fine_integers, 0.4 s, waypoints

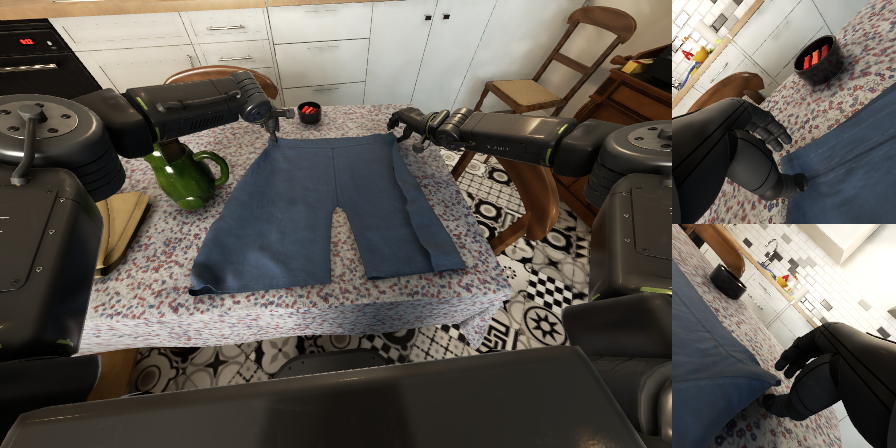R 716 -244 -12, 48 19 -85, 76 39 52, 27, tips 13 19 105, 18 59 105, 3 59 105, -11 59 102, -23 61 92. L 730 108 0, 15 0 -99, -99 1 -15, 34, tips 13 -16 104, 18 -62 105, 4 -62 105, -11 -62 103, -23 -64 91. Base. Head -6 54. Camera 127 -8 378, 58 -6 -82, -10 -99 0
71629,-24402,-1162,14511,23356,6248,2685,1267,1950,10468,1751,5903,10545,349,5888,10503,-1051,5935,10224,-2300,6103,9155,72979,10762,-32,-21375,21490,-1600,3395,1282,-1580,10415,1770,-6232,10517,352,-6239,10533,-1087,-6232,10251,-2334,-6444,9148,0,0,0,-1011,9496

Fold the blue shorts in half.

68174,-28116,4452,17133,23310,4274,2720,1260,1961,10468,1764,5965,10519,353,5871,10497,-1026,5899,10207,-2329,6091,9165,72544,11013,5805,-21234,21161,-2077,3373,1254,-1543,10440,1779,-6304,10539,350,-6220,10528,-1159,-6205,10222,-2376,-6386,9194,-24,-4,-1,-1010,9488
